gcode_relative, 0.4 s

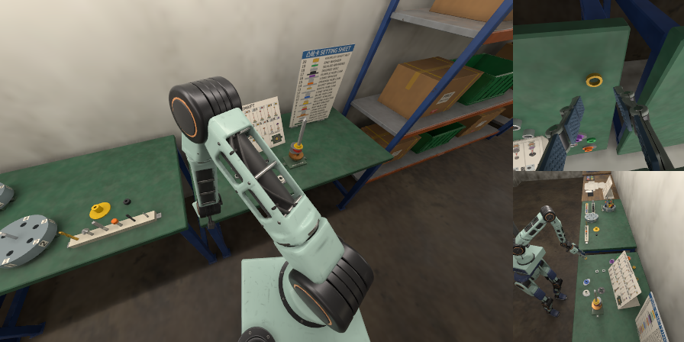R 401 352 68, 49 29 -82, -50 86 0, 50. Base. Camera -5 130 803, 63 -4 -78, -6 -100 0

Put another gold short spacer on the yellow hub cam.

G91 G1 X13.7 Y4.7 Z-34.1
